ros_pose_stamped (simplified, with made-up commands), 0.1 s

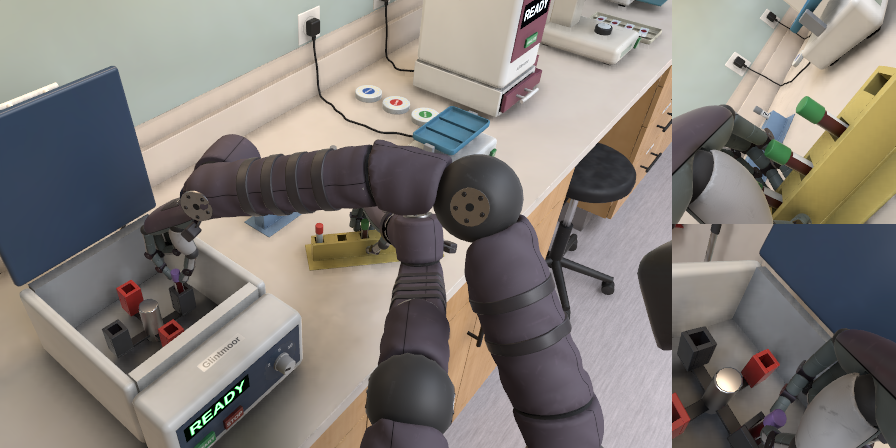R 711 -132 129, -3 6 -100, 93 38 -1, 0, tips 15 30 139, 16 53 140, 7 38 65, -10 36 57, -23 35 52. L 580 -496 38, 46 -4 -89, -63 69 -35, 28, tips 15 -19 139, 21 -61 140, 4 -62 140, -12 -60 136, -27 -59 121. Camera 49 262 868, 48 -59 -65, -77 -64 1
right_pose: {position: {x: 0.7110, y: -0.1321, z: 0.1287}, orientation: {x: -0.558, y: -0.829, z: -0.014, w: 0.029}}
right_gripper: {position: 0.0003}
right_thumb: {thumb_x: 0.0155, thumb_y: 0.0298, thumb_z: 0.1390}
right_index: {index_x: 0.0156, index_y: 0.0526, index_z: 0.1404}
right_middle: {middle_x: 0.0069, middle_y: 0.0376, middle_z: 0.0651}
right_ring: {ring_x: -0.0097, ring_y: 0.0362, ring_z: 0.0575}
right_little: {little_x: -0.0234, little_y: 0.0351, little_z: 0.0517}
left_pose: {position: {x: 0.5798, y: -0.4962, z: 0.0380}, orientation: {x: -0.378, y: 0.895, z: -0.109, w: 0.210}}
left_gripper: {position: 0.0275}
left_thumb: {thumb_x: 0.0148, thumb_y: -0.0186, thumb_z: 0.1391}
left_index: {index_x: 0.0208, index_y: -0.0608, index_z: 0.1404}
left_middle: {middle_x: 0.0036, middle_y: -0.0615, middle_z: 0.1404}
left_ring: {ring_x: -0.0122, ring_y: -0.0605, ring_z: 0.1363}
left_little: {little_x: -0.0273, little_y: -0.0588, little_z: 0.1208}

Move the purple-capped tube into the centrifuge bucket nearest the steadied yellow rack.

right_pose: {position: {x: 0.7113, y: -0.1317, z: 0.1276}, orientation: {x: -0.558, y: -0.829, z: -0.014, w: 0.029}}
right_thumb: {thumb_x: 0.0162, thumb_y: 0.0396, thumb_z: 0.1365}
right_index: {index_x: 0.0169, index_y: 0.0424, index_z: 0.1360}
right_ring: {ring_x: -0.0097, ring_y: 0.0363, ring_z: 0.0575}
right_little: {little_x: -0.0234, little_y: 0.0351, little_z: 0.0516}
left_pose: {position: {x: 0.5800, y: -0.4962, z: 0.0378}, orientation: {x: -0.378, y: 0.895, z: -0.110, w: 0.210}}
left_gripper: {position: 0.0127}
left_thumb: {thumb_x: 0.0151, thumb_y: -0.0317, thumb_z: 0.1364}
left_index: {index_x: 0.0207, index_y: -0.0537, index_z: 0.1385}
left_middle: {middle_x: 0.0037, middle_y: -0.0574, middle_z: 0.1389}
left_ring: {ring_x: -0.0126, ring_y: -0.0587, ring_z: 0.1354}
left_little: {little_x: -0.0273, little_y: -0.0591, little_z: 0.1208}
